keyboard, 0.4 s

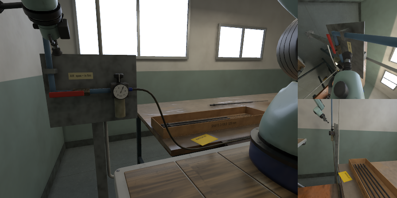R -248 -36 439, -22 71 67, -29 -70 65, 40. Camera 381, 0 21 98, 100 1 0

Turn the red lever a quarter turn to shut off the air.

> a3 f13 w1
